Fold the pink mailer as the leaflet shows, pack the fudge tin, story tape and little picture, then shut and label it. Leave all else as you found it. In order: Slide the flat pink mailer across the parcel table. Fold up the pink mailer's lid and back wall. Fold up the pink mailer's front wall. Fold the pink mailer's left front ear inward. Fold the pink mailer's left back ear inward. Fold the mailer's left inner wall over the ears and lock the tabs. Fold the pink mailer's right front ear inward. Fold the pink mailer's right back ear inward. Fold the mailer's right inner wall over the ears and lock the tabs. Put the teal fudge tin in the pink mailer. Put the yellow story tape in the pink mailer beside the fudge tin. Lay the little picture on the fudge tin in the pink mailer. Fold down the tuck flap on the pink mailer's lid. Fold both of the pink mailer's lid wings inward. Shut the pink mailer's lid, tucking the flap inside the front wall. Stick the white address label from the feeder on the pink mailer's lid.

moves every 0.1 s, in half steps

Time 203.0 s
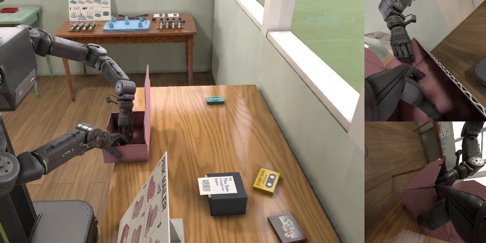C532 R442686492550586502496500600028t513524603i518564605m503564605r490560602l476561592e382637407 L439692530500600498495502600081t513511603i518412605m504410605r490410602l477412585e397634612

R498500499500500500500t500506499i500491499m500497500r500498500 L498500499500500500500m499503502
Rt500506499i500491499m500497500r500498500l500498500
Rt501507499i500491499m500497500r500498500l500498500
Rt501508498i500490499m500496500r500497500l500497500
Rt501510497i499489498m500496499
Rt501511496i499487497m500496499r500497500l500497500 L499504502
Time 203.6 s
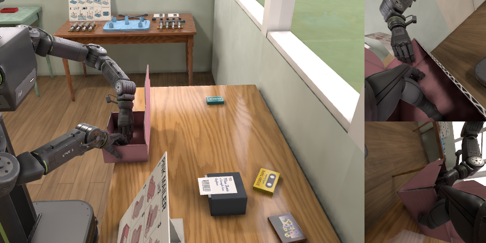C532 R442686492550586502496500600021t513527603i518561606m503560605r490557602l477558592e382637407 L439692529500600497495503600081t513511603i518412605m503411606r490410602l477412585e396634612

R499498502t501513496i499487497m500496499 L499510502506500501500m500501500
Rt501514495i500486497r500497499 L499514502509500500500
Rt502516494m500496499r500497499
R501500498t502518494i500486497l500499500
R499502497t502519493i499485496m500496499 Lm499502501
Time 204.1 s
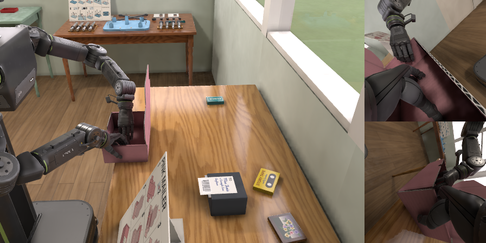C532 R442686492550586502496500600019t513527603i518560606m503558605r489555602l477556592e382637407 L439692530501600499495501600081t513510603i518412605m504410605r490410602l477412585e397634612

R500502496t502521492l500499500
Rt502522491i499483495m500495499l500499500
R500502496
Rt503523490i500482495m501494498 L499512502m498503502
hold
R499500497t503525489i500480494m501493498r500496499 Lm498503503
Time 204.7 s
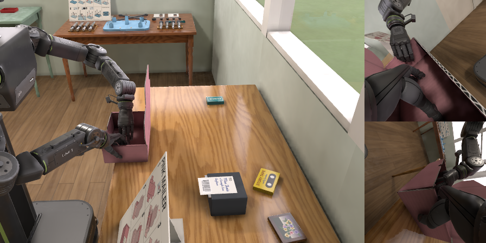C532 R442686491550586502496500600018t513528603i518560606m504559605r489556602l477554592e382637407 L439692530501600499495502600081t513510603i518412605m504409604r490410602l477412585e397634612

R499498497 Lm498504503
R499496497t503527487i499479493m500492498
R499494497
Rt504529485i499477492m500491497r501496499l500499500 Lt500501499
Lt500502499
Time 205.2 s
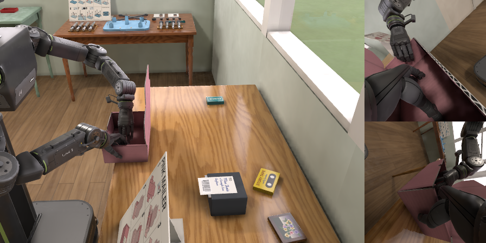C532 R442686491550587502496500600016t513529603i518558605m503557605r489555602l477554592e382637407 L439692530501600498496502600081t513511603i518412605m504410605r490410602l477412585e397634612

Rt504530484i499476492m500490497r501495499l500498500 Lm498504502
Rt504531483i499477492 Lt500500501
Rt504531482m500492497r500496499l500498500 Lt500499501m497504502
R498494504t504531481i500481493m500493498r500496499l500498500
Rt504531481r500496499l500497500
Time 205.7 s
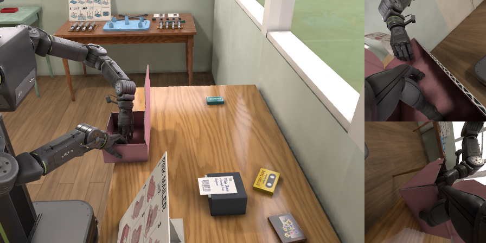C532 R442686490550587502496500600004t514534602i517550604m503551604r490551601l476552592e381637407 L439692529501600498496502600081t513511603i518412605m504411605r490410602l477412585e397634612

Rt504532479i500482492m501494498r500496499
R508494506t505534478i500481492m501493498r500496499l501497499 L509514504
R523494507t505535476i499480491r500495499 L524514505
R537496507t504536475m500493498 L538514505m497503502
R546496506t504537474i496480490m500493497 L547514505m496503502
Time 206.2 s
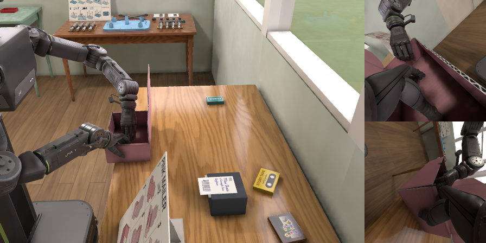C532 R446686491550587502496500600003t514533603i519549605m504550604r489551602l477551591e383637408 L443692530501600498496502600081t513511603i518412605m504411605r490410602l477412585e398634610

R548496506500500500500t505538473r501494498 L547514505
R548496506 L547514505m496503502
R547496505 L546514506
R547496505 L546514506
R547496503 L547514505
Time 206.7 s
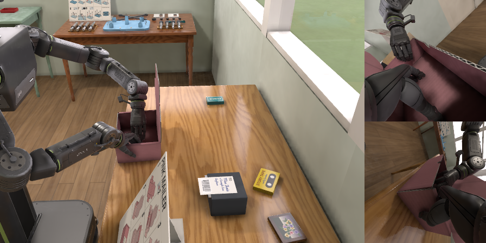C532 R456686491550587502495501600004t513533603i516549604m504550604r490551602l477551592e389637412 L452692530501600498496502600081t513511603i518412605m503409606r490410602l477412585e401634605

R547496503 L547514505
R537496502 L536514504m497504501
hold
R508496502
R501496503 Lm498505502
hold
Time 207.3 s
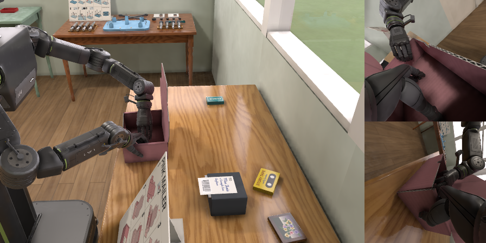C532 R462686492550587502495501600004t513533603i516549604m504550604r490551602l477551592e392637415 L458692530501600498496502600081t513511603i518412605m503409605r490410602l477412585e403634601

hold
R499502502t505536476i500482492m500494498r500494498l500498500 Lm498506502
R499506502t504530482i501486494m500496498r500495498
R499512502t502523489i500491497m500498500r500496499
R499518502t501517492i497496498m499500500r501497499
R499522502t501514495i498497499m500501501
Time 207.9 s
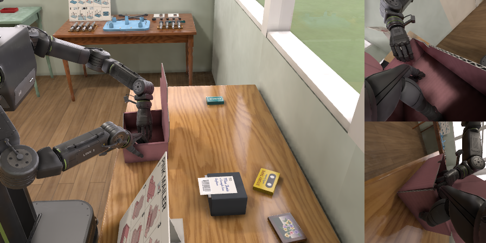C532 R462687492551586502495500600005t512532603i519549605m504551605r489551602l476552592e392638416 L458692530501600499496502600081t513511603i518412605m503409605r490410602l477412585e404634600

R499526502t501512496i499498500m500501501 Lm499506502
R500526500t502510497i500498500r500498499
R500522500t504509497i500499500m500498499
R500518500t504508497 Lm499507502
R500520500t505508498m500499499r500499500
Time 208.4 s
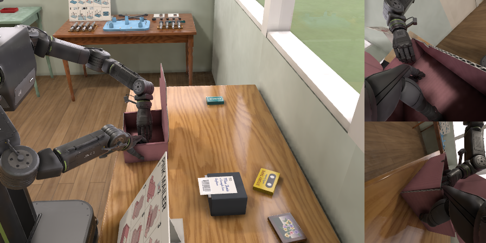C532 R462689492551586502496500600006t510531603i518549605m503551605r490551602l476551592e392639416 L458692530501600498495502600081t513511603i518412605m503409605r490410602l477412585e404634600

R500520500t505508498l500499500
R498522499t505508498i499500500 Lm499507503
R498524499t505508498
R498526499500498500500t503507498i500497499l501498500
Lm500508502
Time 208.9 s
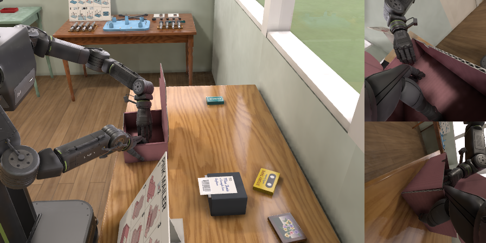C532 R462690492550587502496500600007t511530604i517549605m504551605r490551602l476551592e392639417 L458692530501600498495502600081t513511603i518412605m503409605r490410602l477412585e404634600

R501524498t502507498 Lm500508502
Rt503507498l501498499
hold
hold
R501514498501496498500t501504499i500499500l500499500
R500504500501492498500t500501500i500501500l500500501 Lm500509502
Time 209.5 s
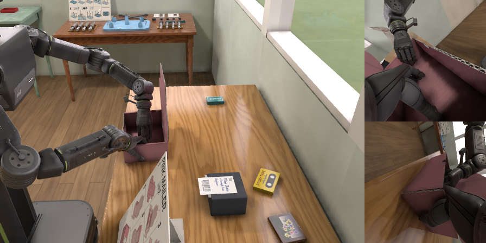C532 R462690492549587502495500600007t510529604i518548605m504551605r490551602l476550592e392639417 L458692530501600498495502600081t513511603i518412605m503410605r490410602l477412585e404634600

R500494500501490498500t500499500m500501500r500501500l500501500
R499486502500488496500t500499500i500502500m500502500r500502500l500502500 Lm500509502
R499478502500488496500t500498500i500503500m500503500r500504500l500503500
R497468501500490500500t500498499i500503500m500504500r500504500l500504500
R496450500499494515500t501493499i500508500m500507500r500507500l500508500
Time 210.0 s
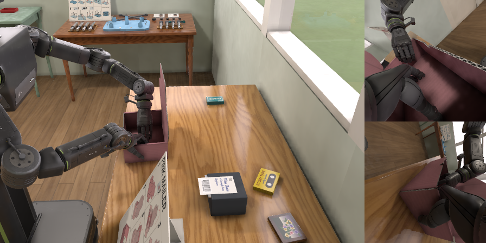C532 R462687493549587506488500599013t510526604i518551605m503554604r490554602l476553592e393638416 L458692530501600498495502600081t513511603i518412605m504410605r490410602l477412585e404634601

R496430500497500530500t502493500m500505501l500508500 L497510505
R496416498496502540500t502495501i500506501 L498486504
R496412498494504544500l501503500 L500458504
R495416496496506545500 L499422502e515456514
R495420496496508545500 L497394501m500498499e515444519
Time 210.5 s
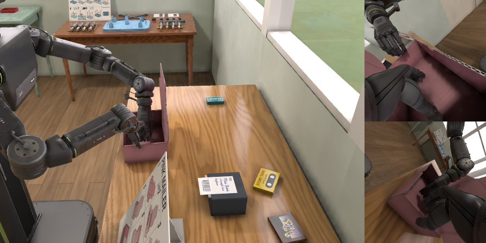C532 R461672492526597503489499599026t512520605i518558606m503559605r490559602l477561592e400630418 L459687531500600500495500600081t513511603i518412605m503418607r490410602l477412585e404631602

R494428495496510545500 L492378503502500501500m500493498e510440525
R496438494495510542500e539456525 L486374511e507442528
R497460496496506531500e529464518 L466390533m500495499
L444408555
L423430576
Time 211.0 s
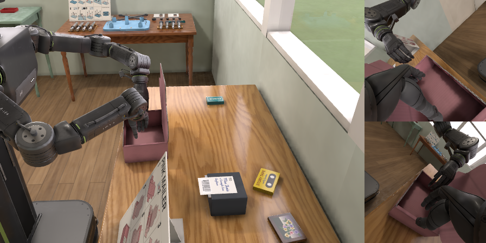C532 R459661491500600500494500600026t512520605i518558606m503559605r490559602l477561592e406623421 L454663535500600501495499600081t513511603i518412605m503411605r490410602l477412585e404620611

R497496501 L418444583
L437466563
hold
hold
L496500503
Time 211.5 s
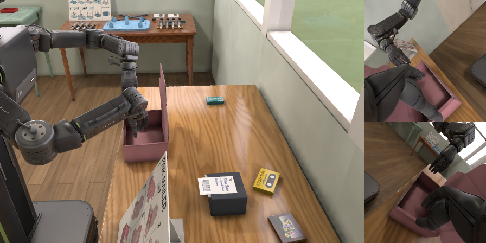C532 R459660491500600500494500600026t512520605i518558606m503559605r490559602l477561592e406622421 L443656546500600501495499600081t513511603i518412605m503410605r490410602l477412585e395617623

hold
hold
hold
hold
R496500500
hold
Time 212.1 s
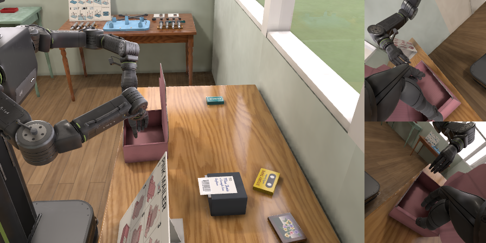C532 R459660491500600500494500600026t512520605i518558606m503559605r490559602l477561592e406622421 L443656546500600501495499600081t513511603i518412605m503410605r490410602l477412585e395616623

L498500499
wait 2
Lt500501500i500498499
Lt500506498i500492496m500496498r500498499
Lt500513493i500484491m500489494r500492496l499496498
Lt498517489i500480488m500486491r500488493l498490493
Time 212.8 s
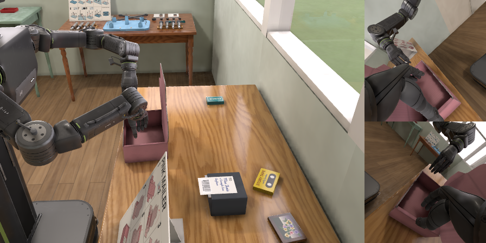C532 R459660491500600500494500600026t512520605i518558606m503559605r490559602l477561592e406622421 L443656546500600501495499600081t513519600i517404601m503404602r490406600l476410584e395617623

Lt499515488i500483487m500486490r500482488l499488490
Li500488490m500488491l499488488
Li500494493r500490492
Lt501502498i500497497l499495494
hold
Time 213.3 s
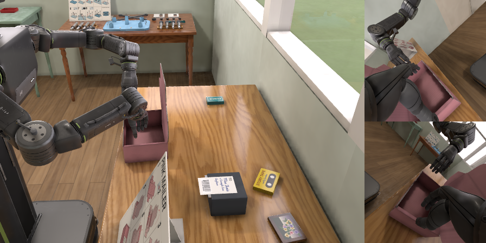C532 R459660491500600500494500600026t512520605i518558606m503559605r490559602l477561592e406622421 L443656546500600501495499600081t512531589i518390590m503390592r489389588l475398574e395617623

R497494483506506496500 L487480500t501496504i500508506m500507505r500507506l501506506
R498484453519514493500 L466448501t500490508i500514510m500513509r500512509l501511510
R499474424529520490500 L447422514500494500500t500489509i500514510m500513509r500513509l501511510
R497468405537524487500 L432416536500484500500t500491506i500513508m500512508r500513508l500510508
R496468403540524486500 L430424562498474499500t500494503i500512506m500512506r500512507l500507505e423456567
